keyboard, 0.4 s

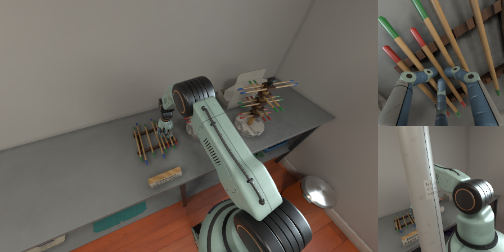R -156 742 541, -15 99 -5, -80 -9 60, 17, tips 0 -17 147, 14 8 146, -13 9 146. Base. Head -22 50. Camera 767, 0 77 64, 100 0 0

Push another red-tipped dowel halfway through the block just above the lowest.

> x7 thumb 0 7 0 middle 6 -4 1
